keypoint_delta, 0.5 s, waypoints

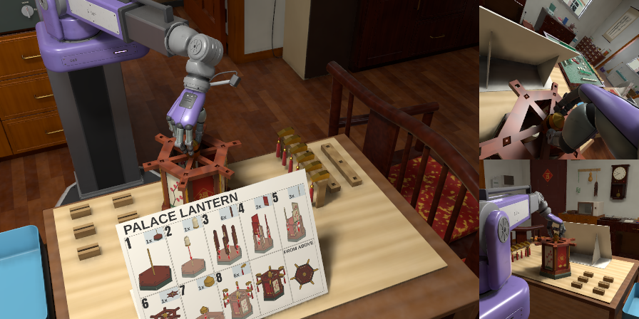R -121 770 991, 0 100 0, -44 0 -90, 34, tips 15 23 122, 24 72 123, 6 72 123, -8 29 73, -18 31 65. Base. Camera 1803, 0 64 77, 100 1 0

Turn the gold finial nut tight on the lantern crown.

R500500501444499495559499508t500500500i500500500m500500500r499502505l500502504 B500500500
